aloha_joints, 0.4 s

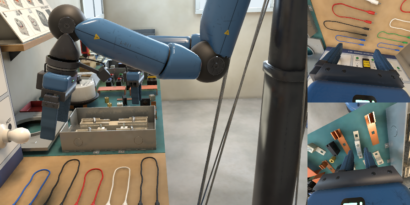R joints 5 -10 103 0 -93 6, 374 -242 61, 0 0 -100, 20 98 0, 32. L joints 11 10 106 0 -101 -11, 526 305 202, 24 5 -97, -1 100 5, 94. Torso joints 845. Base. Camera 303 926 475, 0 -94 -35, -100 1 -3
[0.198, 0.166, 1.845, -0.001, -1.762, -0.198, 1.00, 0.087, -0.168, 1.789, -0.005, -1.621, 0.110, 0.34, 0.845, 0.000, 0.000, 0.000]

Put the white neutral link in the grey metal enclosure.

[0.198, 0.167, 1.843, -0.001, -1.762, -0.197, 1.00, 0.086, -0.168, 1.782, -0.005, -1.614, 0.111, 0.34, 0.845, 0.000, 0.000, 0.000]
